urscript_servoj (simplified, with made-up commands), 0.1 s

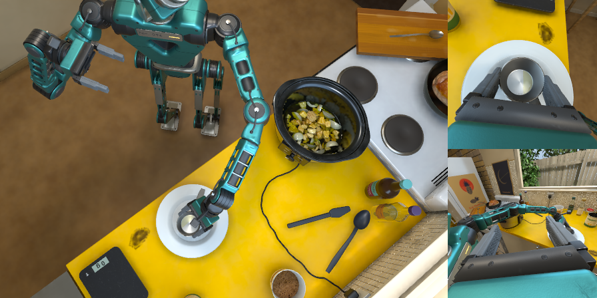R joints 62 31 -5 131 -79 77 8, 319 -71 421, 20 97 -15, 98 -20 5, 94. L joints 87 30 -97 48 -59 47 -42, 698 183 68, 44 -50 -75, -75 -67 0, 84. Torso joints 196. Camera 691 283 1258, -23 -1 -97, -14 99 2
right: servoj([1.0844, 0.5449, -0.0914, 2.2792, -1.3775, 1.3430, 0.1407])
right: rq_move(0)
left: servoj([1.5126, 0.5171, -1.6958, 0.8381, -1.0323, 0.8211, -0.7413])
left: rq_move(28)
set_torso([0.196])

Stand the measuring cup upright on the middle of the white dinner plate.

left: servoj([1.4960, 0.5102, -1.6912, 0.8242, -1.0301, 0.8159, -0.7574])
left: rq_move(55)
